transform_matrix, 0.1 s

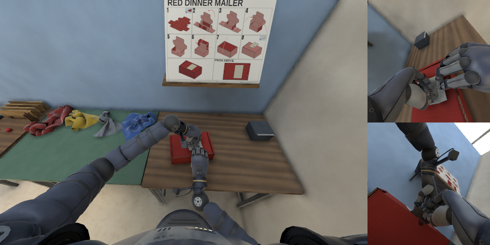R 437 -56 977, 91 -6 -40, 40 5 91, 0, tips 16 41 125, 21 52 125, 4 53 125, -13 49 121, -28 51 109. L 487 -47 968, 1 -2 -100, -39 92 -2, 12, tips 16 -32 124, 21 -58 124, 4 -61 125, -13 -62 122, -28 -64 109. Base. Head 1 49. Camera 126 2 1545, 66 1 -75, 1 -100 0
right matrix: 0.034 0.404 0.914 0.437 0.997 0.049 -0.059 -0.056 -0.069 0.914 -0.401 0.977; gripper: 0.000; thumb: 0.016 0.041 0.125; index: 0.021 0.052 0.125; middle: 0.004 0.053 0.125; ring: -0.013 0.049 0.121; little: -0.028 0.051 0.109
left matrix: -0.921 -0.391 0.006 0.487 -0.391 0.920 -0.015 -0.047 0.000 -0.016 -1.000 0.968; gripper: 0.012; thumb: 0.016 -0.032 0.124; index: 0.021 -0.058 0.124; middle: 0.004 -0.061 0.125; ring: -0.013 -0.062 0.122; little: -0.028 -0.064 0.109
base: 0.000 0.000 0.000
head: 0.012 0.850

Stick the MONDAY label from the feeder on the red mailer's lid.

right matrix: 0.033 0.405 0.914 0.438 0.997 0.048 -0.057 -0.056 -0.067 0.913 -0.402 0.977; thumb: 0.017 0.053 0.121; index: 0.021 0.045 0.122; middle: 0.004 0.051 0.124; ring: -0.012 0.049 0.122
left matrix: -0.921 -0.390 0.004 0.487 -0.390 0.921 -0.016 -0.047 0.003 -0.016 -1.000 0.959; gripper: 0.002; thumb: 0.016 -0.041 0.121; index: 0.021 -0.056 0.123; middle: 0.004 -0.060 0.124; little: -0.028 -0.065 0.109
head: 0.009 0.850
